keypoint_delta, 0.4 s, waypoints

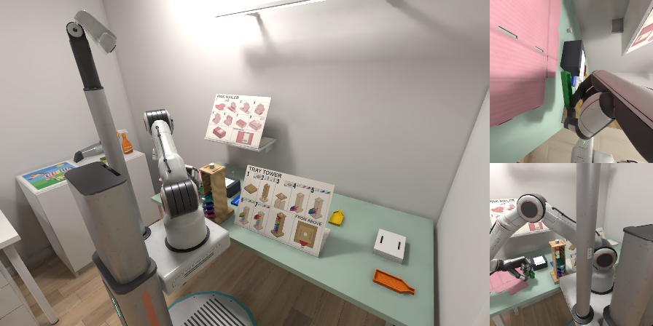R -330 688 1119, 24 68 -69, 95 -2 32, 0, tips 25 57 154, 27 76 156, 9 64 89, -14 61 79, -31 60 72. Base. Camera 1561, -2 42 91, 100 5 0

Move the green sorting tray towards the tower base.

R547528448458498496460499486t501507497i501493497m500500500r500500500l501500500 B500500500
